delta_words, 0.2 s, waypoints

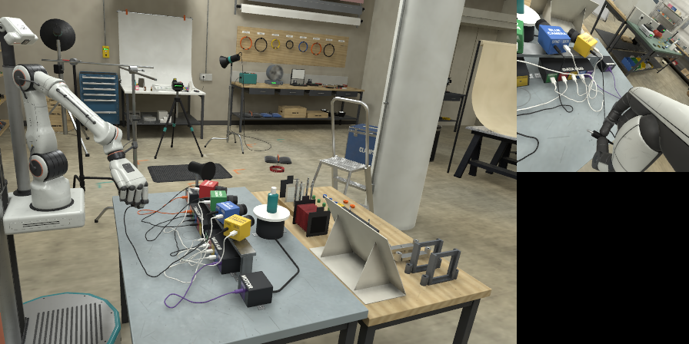R -436 633 1383, -7 100 6, 81 9 -57, 0, tips 24 54 154, 26 78 157, 10 64 90, -14 61 80, -31 59 72. Base. Camera 836, 2 31 95, 100 -8 0

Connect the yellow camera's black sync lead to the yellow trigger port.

R down 4 away 11 tipaway 1 cw 10 tipleft 2t504523486i505476484m500500500r500500500l500500500 B500500500
